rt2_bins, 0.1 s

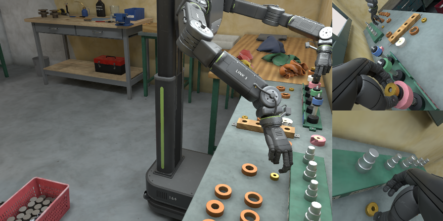R 487 -596 55, 0 0 -100, 57 -82 0, 39, tips 13 14 105, 20 65 105, 5 65 105, -8 34 56, -17 33 50. L 610 49 142, 0 0 -100, 3 100 0, 19, tips 12 -24 104, 19 -56 105, 6 -55 105, -8 -36 47, -18 -35 43. Base. Camera 442 -1352 563, -35 83 -43, 92 39 0

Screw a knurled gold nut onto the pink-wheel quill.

0 127 128 122 128 128 128 134 128 128 128 128 128 128 128 128 128 128 128 128 128 128 128 128 128 128 128 128 131 239 128 133 129 128 125 128 128 126 128 128 128 128 128 128 128 128 128 128
